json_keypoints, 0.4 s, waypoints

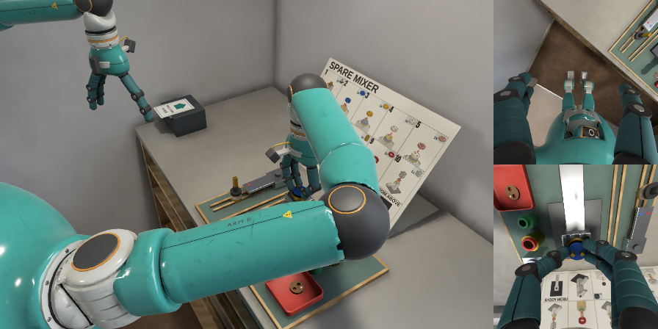R 506 -355 140, 0 0 -100, 57 82 0, 20, tips 0 -19 145, 12 17 146, -12 20 146. L 436 49 282, 0 0 -100, 0 -100 0, 126, tips 0 75 145, 12 -74 147, -12 -74 147. Base. Camera -107 -548 714, 69 37 -62, 45 -89 -3
{"right": {"points": [505.6, -355.2, 259.5, 494.5, -371.9, 139.5, 517.5, -338.8, 139.5], "thumb": [0.0, -18.6, 145.5], "index": [11.5, 17.5, 145.7], "middle": [-11.5, 20.2, 146.4]}, "left": {"points": [435.9, 49.1, 401.7, 436.0, -24.1, 281.7, 435.9, 122.0, 281.6], "thumb": [0.0, 75.1, 145.4], "index": [11.5, -74.0, 146.6], "middle": [-11.5, -74.0, 146.6]}, "base": [0.0, 0.0, 0.000]}

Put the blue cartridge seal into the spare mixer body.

{"right": {"points": [505.8, -355.4, 257.3, 491.9, -376.0, 137.3, 520.0, -335.4, 137.3], "thumb": [0.0, -23.2, 145.7], "index": [11.5, 23.8, 146.3], "middle": [-11.5, 25.5, 146.5]}, "left": {"points": [436.2, 48.9, 401.5, 436.2, -24.3, 281.5, 436.1, 121.8, 281.4]}, "base": [-0.1, 0.1, 0.000]}
